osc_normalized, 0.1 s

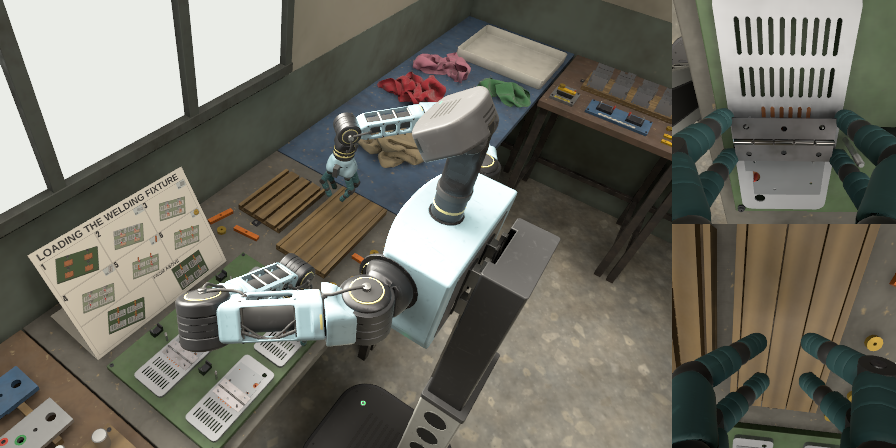R 443 -269 129, 0 0 -100, -98 -17 0, 25, tips 19 -21 131, 19 21 131, -19 20 131, -19 -20 131. L 298 121 18, 0 -3 -100, 100 0 0, 77, tips 19 46 131, 19 -47 131, -19 -47 131, -19 46 132. Base. Camera -126 741 1139, 35 -62 -70, -81 -57 10

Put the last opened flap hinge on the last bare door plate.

[0.000, 0.000, 0.000, 0.000, 0.000, 0.000, 0.55, 0.000, 0.000, 0.000, 0.000, 0.000, 0.000, 0.000, 0.000, 0.000, 0.000, 0.000, 0.000, 0.000, 0.001, -0.002, 0.000, 0.000, 0.000, -0.33, 0.000, 0.014, -0.001, 0.000, -0.011, -0.004, 0.000, -0.016, -0.002, 0.000, 0.021, -0.002, 0.000, 0.000, 0.000]
